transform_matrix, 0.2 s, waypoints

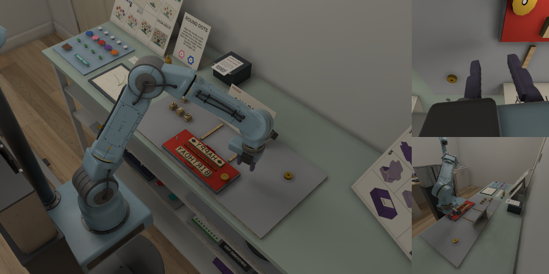R 452 -301 82, 0 -1 -100, -20 98 -1, 36. Camera -190 -774 1087, 46 49 -74, 73 -68 0
matrix: -0.979 -0.205 -0.002 0.452 -0.205 0.979 -0.010 -0.301 0.004 -0.009 -1.000 0.082; gripper: 0.036

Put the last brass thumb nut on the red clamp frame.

matrix: -0.811 -0.585 0.002 0.476 -0.585 0.811 -0.010 -0.315 0.004 -0.009 -1.000 0.079
